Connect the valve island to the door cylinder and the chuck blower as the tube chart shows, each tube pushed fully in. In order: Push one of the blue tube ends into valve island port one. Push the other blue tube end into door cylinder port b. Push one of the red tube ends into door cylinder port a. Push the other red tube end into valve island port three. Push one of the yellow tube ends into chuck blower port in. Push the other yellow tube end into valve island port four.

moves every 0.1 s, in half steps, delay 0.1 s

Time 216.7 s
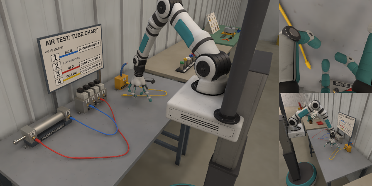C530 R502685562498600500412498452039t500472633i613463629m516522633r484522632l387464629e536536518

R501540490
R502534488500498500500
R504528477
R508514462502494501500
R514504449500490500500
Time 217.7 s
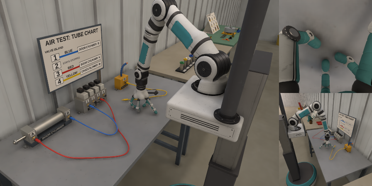C530 R508696541500600500421501438039t500472633i613463629m516522633r484522632l387464629e531538515

R549496436499486502500
R547484448500486500500
R537466466500486500500
R518450494498490499500
R499440523
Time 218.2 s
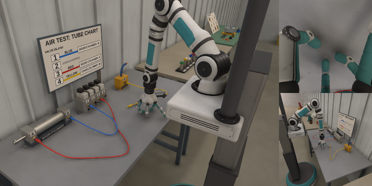C530 R520693527500600501431500428039t500472633i613463629m516522633r484522632l387464629e534530511

R488446539
R485462542
R491480526
R497492510
hold
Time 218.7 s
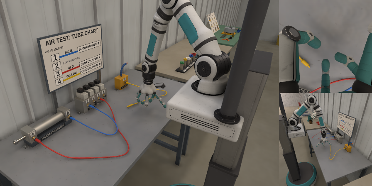C530 R517682534500600500432500427039t500472633i613463629m516522633r484522632l387464629e540523507

hold
hold
hold
R503500500
hold
R503500500
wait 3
R486492514500496500500
R468486531500490500500
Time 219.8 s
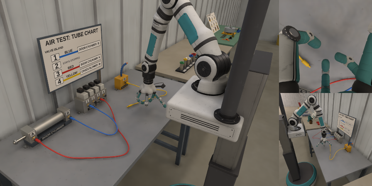C530 R517682535500600500432500427039t500472633i613463629m516522633r484522632l387464629e540523508

R449482548500482500500
R437482559500476500500
R430484564500476500500
R435490561500478500500
R453502546502482501500
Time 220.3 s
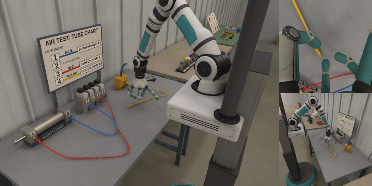C530 R503678547501600500445500417039t500472633i613463629m516522633r484522632l387464629e536527509

R471512528502488501500
R487510512
hold
hold
hold
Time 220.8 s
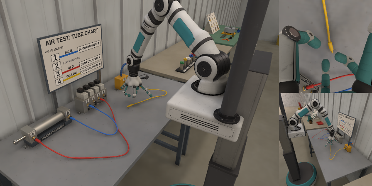C530 R495680554501600500453500412039t500472633i613463629m516522633r484522632l387464629e533532512

R502526501
R502552501500498500500
R500564500
R500558500
R503546500
